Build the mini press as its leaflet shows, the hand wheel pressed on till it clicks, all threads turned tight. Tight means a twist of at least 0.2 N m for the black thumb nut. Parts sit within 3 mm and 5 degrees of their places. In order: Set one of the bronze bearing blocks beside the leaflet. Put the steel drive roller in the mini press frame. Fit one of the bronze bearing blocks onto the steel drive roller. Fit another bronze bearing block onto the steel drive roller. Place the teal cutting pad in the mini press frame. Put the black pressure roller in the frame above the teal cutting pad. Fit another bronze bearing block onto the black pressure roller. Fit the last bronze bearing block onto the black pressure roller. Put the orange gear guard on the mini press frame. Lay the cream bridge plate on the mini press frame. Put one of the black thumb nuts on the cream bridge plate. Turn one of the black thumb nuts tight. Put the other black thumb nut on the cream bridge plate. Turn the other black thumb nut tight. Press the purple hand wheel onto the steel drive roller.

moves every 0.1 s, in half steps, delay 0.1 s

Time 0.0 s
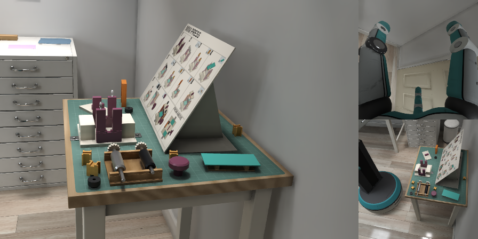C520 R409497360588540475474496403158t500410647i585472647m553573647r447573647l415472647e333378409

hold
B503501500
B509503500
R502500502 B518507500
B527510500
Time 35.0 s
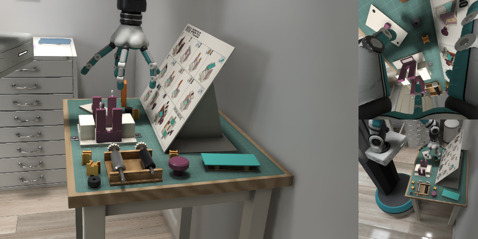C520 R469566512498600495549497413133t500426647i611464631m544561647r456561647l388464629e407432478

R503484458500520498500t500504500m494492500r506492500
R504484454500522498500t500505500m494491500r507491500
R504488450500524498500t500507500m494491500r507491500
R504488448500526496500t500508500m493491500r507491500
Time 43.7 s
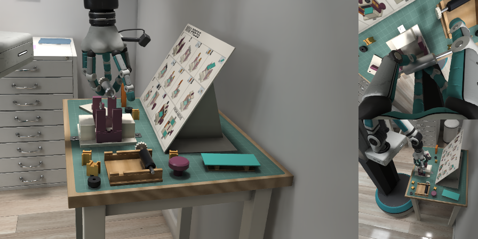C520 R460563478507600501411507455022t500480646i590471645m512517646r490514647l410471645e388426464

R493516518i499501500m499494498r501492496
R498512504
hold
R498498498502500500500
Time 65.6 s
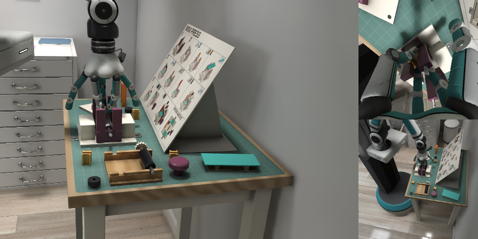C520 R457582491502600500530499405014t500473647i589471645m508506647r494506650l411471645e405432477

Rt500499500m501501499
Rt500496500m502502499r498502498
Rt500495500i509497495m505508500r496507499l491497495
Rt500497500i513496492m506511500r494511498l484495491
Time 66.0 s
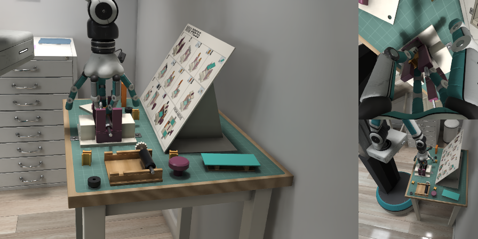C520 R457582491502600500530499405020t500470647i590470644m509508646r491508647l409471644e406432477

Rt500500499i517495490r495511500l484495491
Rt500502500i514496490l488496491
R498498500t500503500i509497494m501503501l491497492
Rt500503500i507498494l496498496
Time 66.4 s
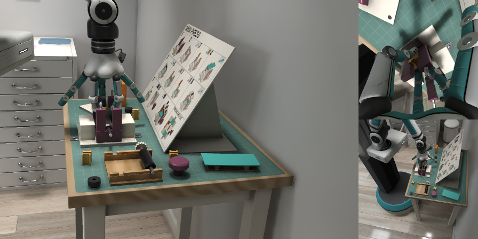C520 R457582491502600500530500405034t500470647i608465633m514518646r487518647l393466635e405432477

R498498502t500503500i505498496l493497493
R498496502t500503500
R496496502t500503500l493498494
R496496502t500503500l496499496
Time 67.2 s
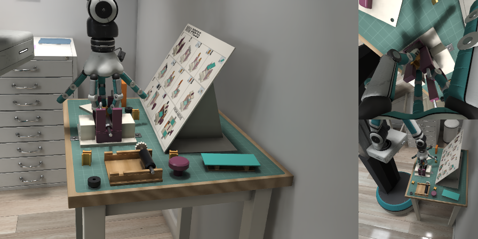C520 R456582492502600500530499405030t500477647i613463629m514519647r487519647l390464632e405431477

hold
R498478498t500498500m501502500r499501500l496499496
R498454498t500496500m502503500r498503500
R498430498500498500500
R500418496500494498500t500498500m501502500
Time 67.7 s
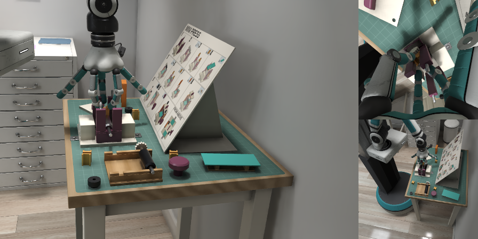C520 R456575492503600500530499405034t500475647i613463629m515520647r486520647l389464631e396428474

R510412488502482488500
R521414477503470478500
R527428467501466470500
R535446463499464464500
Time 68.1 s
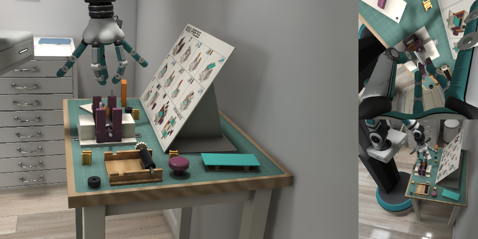C520 R460557489514599503545496411037t500473647i613463629m516521647r485522647l389464631e376425468

R543462460493464462500
R548472456487464464500
R552480452483462471500
R556486448479462481500
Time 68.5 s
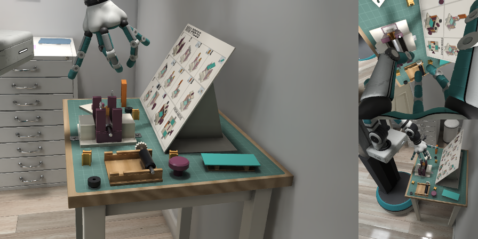C520 R470549481539592506565477427037t500473647i613463629m516522647r485522647l389464631e369426467

R560494448476464491500
R560500448474464497500
R560508446474462499500
R560516446476462503500
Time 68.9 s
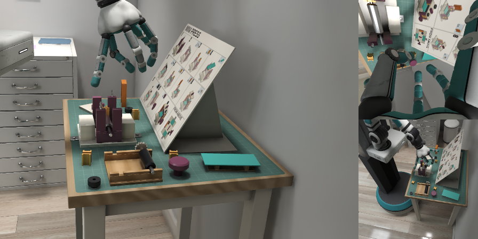C520 R484548470543590502580462453037t500473647i613463629m516522647r485522647l389464631e381426468

R558524450482464513500
R554530454485464525500
R550536458491464532500
R545544460497464536500
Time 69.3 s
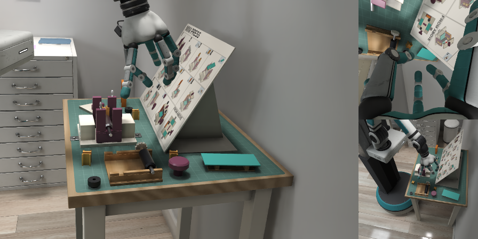C520 R496554460531595500594470483037t500473647i613463629m516522647r485522647l389464631e402430465

R541556463501466536500
R537566469503468532500
R525568479503472524500
R514566487504478514500
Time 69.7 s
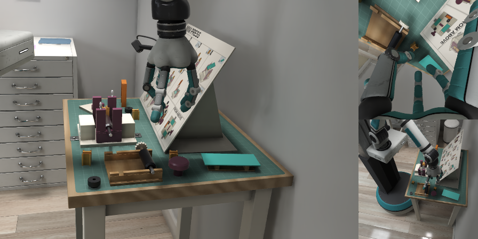C520 R504567453504600505600495508037t500473647i613463629m516522647r485522647l389464631e425442460

R506556492504486506500
R500544496502492502500
R498524498
R498508500
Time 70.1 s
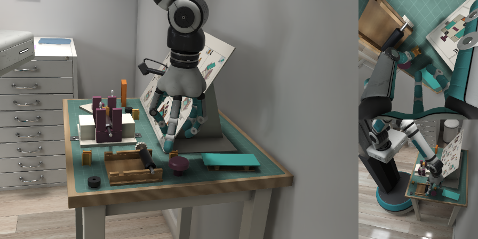C520 R506579452498600508598500518037t500473647i613463629m516522647r485522647l389464631e432448459

hold
hold
R496516500494508500500
R494536502490514498500
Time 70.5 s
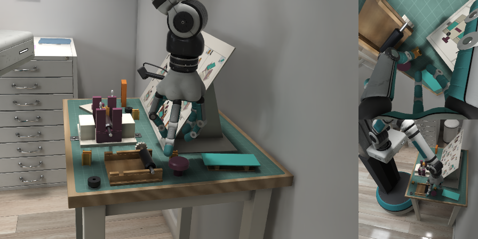C520 R506579452499600507599500517037t500473647i613463629m516522647r485522647l389464631e433448459

R494546504490514498500
R496544502492510500500
R496540500496506500500
R498530498
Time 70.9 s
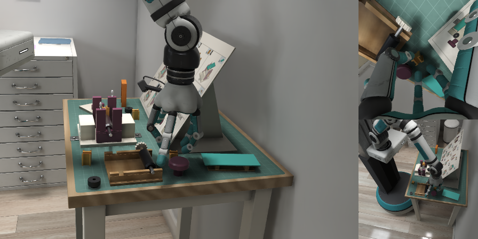C520 R505590452500600500600500508037t500473647i613463629m516522647r485522647l389464631e437452460

R498514498
hold
R498498500
hold
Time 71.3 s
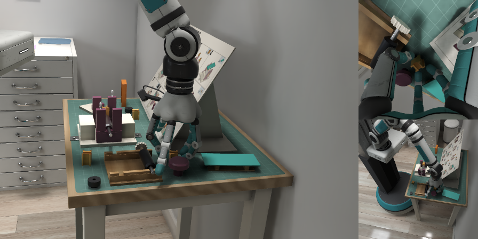C520 R505593452500600500600500507037t500473647i613463629m516522647r485522647l389464631e438453460

Rt500502500m499498500r501498500l498499498
Rt500506500m497496500r503496500
Rm497496500r503496500
Rt500506500m497495500r503496500
Rt500506500m497495500r503495500
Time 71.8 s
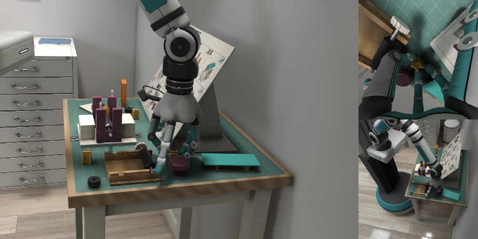C520 R505593452500600500600500507027t500479647i613463629m513518647r487518647l388464630e438453460

Rt500506500m497495500r503495500
Rt500506500m496495500r503495500
Rt500502499m499499499r501499499
Rt500507496i499500501m496495497r504495497l500500499
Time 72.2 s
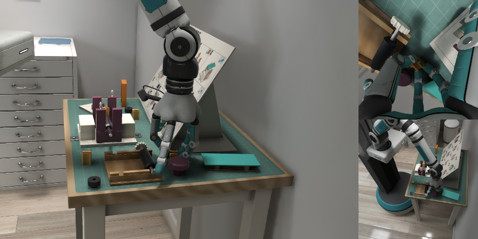C520 R505592452500600500600500507020t500483648i613463629m511515648r489515648l388464630e438453460

Rt500512492i496501503m494491493r506491493l503501502
Rt500516490i493502506m492488492r508488492l506502505
Ri494502505l506502505
Ri494502505l504502503
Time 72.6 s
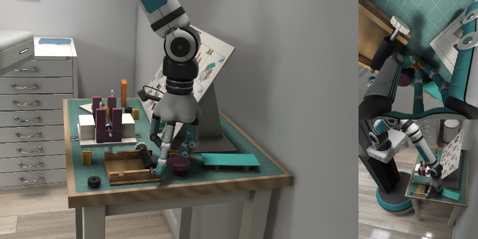C520 R505593452500600500600500507017t500485646i607465634m509514646r491514646l397466637e438453460

Ri494502505m494488493r506488494l502501502
Ri494502505l501500501
R498494500i494502504r505488494
R498476500
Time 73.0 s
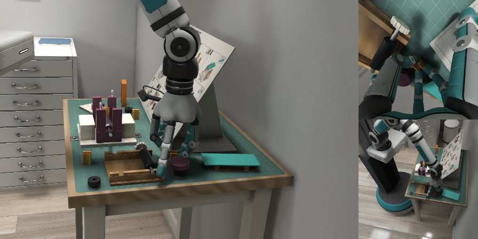C520 R505592452500600500600500507016t500485646i601467639m509514646r491514646l400467640e438453460

R498454500500496500500
R492432502500482500500i497502502m495487493r505488493
R482422505500466500500i495502503
R468424513500450500500
